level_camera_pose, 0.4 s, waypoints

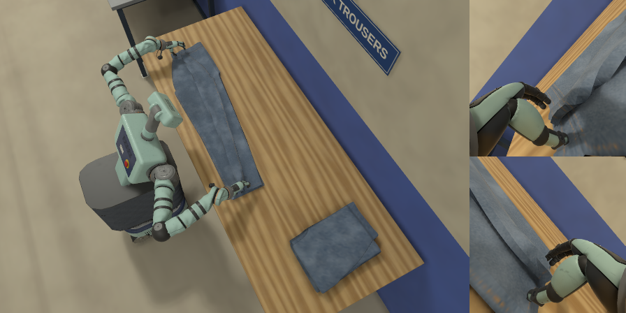R -9 1681 651, 25 96 16, 81 -30 50, 55, tips 13 6 104, 18 73 106, 4 73 105. L -386 1680 1571, 35 92 17, -83 39 -40, 55, tips 13 -6 105, 18 -74 106, 4 -73 105. Base. Camera 1710, -2 90 45, 100 3 0
R498920413525596516581470550055t500500500i500500500m500500500 L403920643535592517417539460055t500500500i500500500m500500500 B500500500

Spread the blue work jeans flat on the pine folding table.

R498919413525595516581470550055 L403919643535592517417539460057t500501500 B499500500
